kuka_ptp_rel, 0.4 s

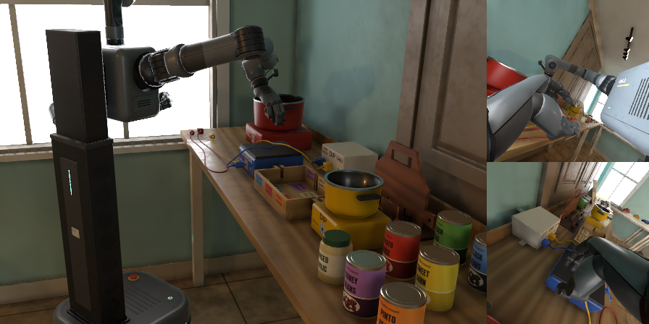R joints 94 91 -101 109 -103 103 -25, 456 -397 161, 17 -10 -98, -47 -88 1, 35, tips 17 21 123, 26 73 125, 6 73 124, -13 41 66. L joints -9 41 -9 127 139 -75 -15, 278 57 189, -74 -67 -9, -55 67 -49, 24, tips 17 -19 123, 26 -74 125, 6 -44 75, -13 -40 66. Torso joints 634. Base. Camera -988 -1452 574, 73 61 -31, 65 -76 1

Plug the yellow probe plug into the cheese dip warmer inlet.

R: PTP_REL {A1 2.47, A2 -14.99, A3 1.24, A4 -1.31, A5 4.34, A6 2.30, A7 6.72}
L: PTP_REL {A1 -4.39, A2 1.28, A3 2.79, A4 1.81, A5 4.03, A6 -3.62, A7 -0.19}
L: GRIP(24.2)
